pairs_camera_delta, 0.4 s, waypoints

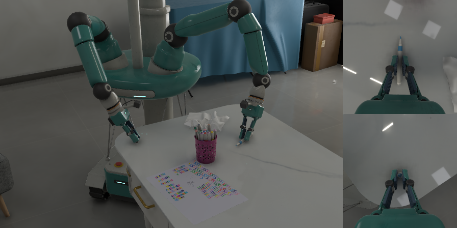R -145 94 1686, 53 79 31, -13 43 -89, 11. L 293 89 1668, -28 96 5, -77 -25 59, 11. Camera 832, -4 -90 -43

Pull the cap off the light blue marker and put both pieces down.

R: position x=+0 y=+0 z=+0 rotation rx=+0.0 ry=+0.1 rz=+0.0 grip=+40 | L: position x=+0 y=+0 z=+0 rotation rx=+0.1 ry=+0.0 rz=+0.0 grip=+40
